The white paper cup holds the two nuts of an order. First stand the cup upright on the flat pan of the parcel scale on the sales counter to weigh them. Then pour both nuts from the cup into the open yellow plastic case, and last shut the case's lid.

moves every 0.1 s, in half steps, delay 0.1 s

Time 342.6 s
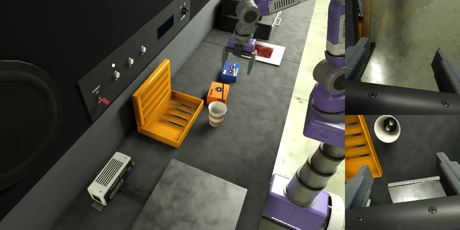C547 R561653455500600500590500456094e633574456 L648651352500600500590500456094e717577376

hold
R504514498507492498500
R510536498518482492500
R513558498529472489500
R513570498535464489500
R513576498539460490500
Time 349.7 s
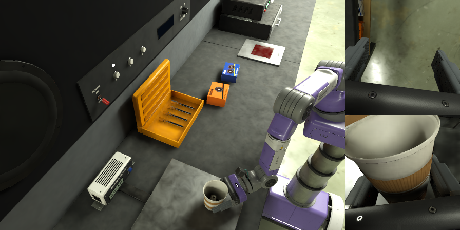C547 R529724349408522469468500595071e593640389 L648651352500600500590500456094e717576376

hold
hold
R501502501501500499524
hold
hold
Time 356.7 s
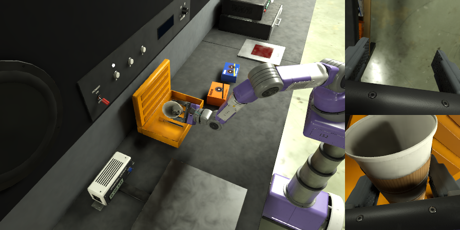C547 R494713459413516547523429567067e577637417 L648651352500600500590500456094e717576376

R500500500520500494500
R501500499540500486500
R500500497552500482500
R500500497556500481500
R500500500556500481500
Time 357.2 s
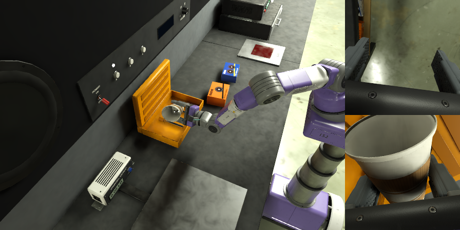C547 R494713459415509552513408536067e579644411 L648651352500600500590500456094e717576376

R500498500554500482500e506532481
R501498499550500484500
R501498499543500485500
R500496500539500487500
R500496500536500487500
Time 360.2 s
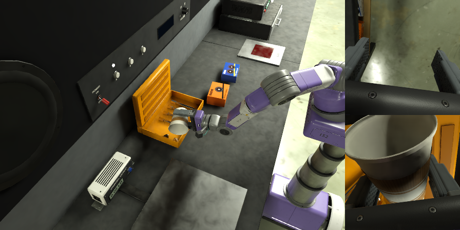C547 R500710440408520534481402509067e585634403 L648651352500600500590500456094e717576376

R529502404438492500500
R534504395441492500500
R534506392445492501500
R534506392450492501500
R534506392453492501500
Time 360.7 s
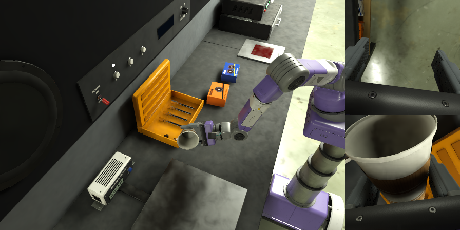C547 R509711410406534509479425562067e588620406 L648651352500600500590500456094e717577376

R535508391455492499500
R537508392455494499500
R537506392455494499500
R535506391453492501500
R535506391453492501500e499522486
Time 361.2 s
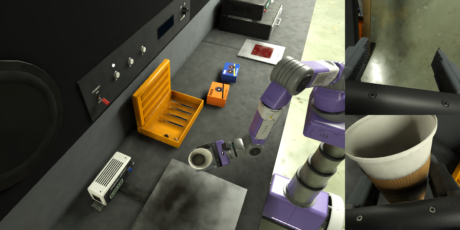C547 R519713379406533487474459587067e590622401 L648651352500600500590500456094e717577377

R537506392455494499500
R535504394453494501500
R535508397456492500500
R526528421467494500500
R516546453480496501500
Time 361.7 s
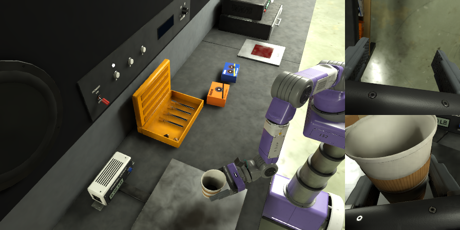C547 R528716352408524470469496595067e591632395 L648651352500600500590500456094e717577377

R508546480492498500500
R503534494497500500500
R500520500
R499506501500500500527
hold
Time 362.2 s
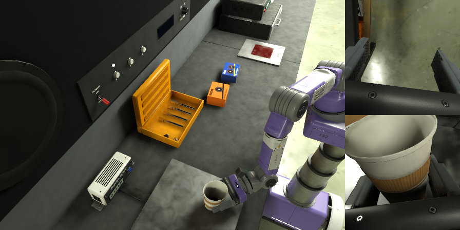C547 R529724349408522469468500595067e591641392 L648651352500600500590500456094e717577377

hold
R500502500
hold
hold
hold
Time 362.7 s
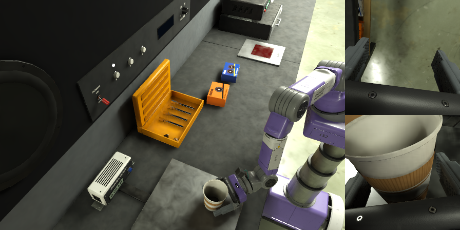C547 R529724349408522469468500595094e590641392 L648651352500600500590500456094e717577377

hold
R529484510
R562470521e506462503
R583458528e510450504
R588454537497502500500e513448504
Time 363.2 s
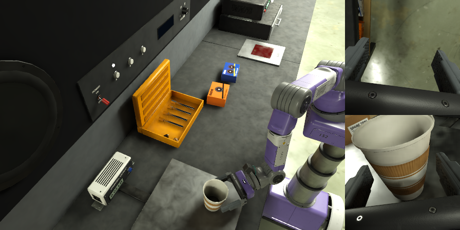C547 R541718353408523469468500595094e592633392 L648651352500600500590500456094e717577377

R561450561490512499500e505450515
R522448585480524498500e491454533
R484450603472532498500e479462549
R461454611467538497500
R447458611466540496500
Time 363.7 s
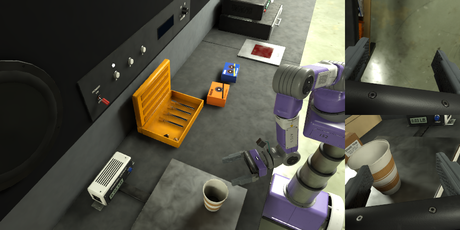C547 R545705376403520486490520597094e589621403 L648651352500600500590500456094e717577377

R444462606466540496500
R439466604466540496500
R435468603466542496500
R429472598464542497500
R425474594464542497500e496472564
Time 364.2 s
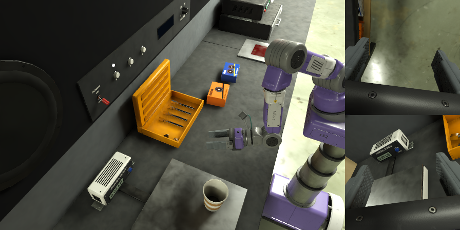C547 R529696402404524514524548584094e587613417 L648651352500600500590500456094e717577377

R426476592464542494500
R426476592464540494500
R426476589464540494500
R426476589466540496500
R426478589464540497500
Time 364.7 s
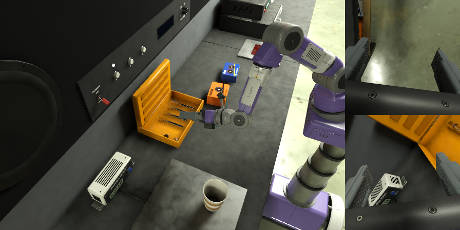C547 R506689431418538542555571543094e587605435 L648651352500600500590500456094e717577376

R429478589463540496500
R427478588464540494500
R429478587466540496500e482526535
R431480584466540496500
R433482579466538496500
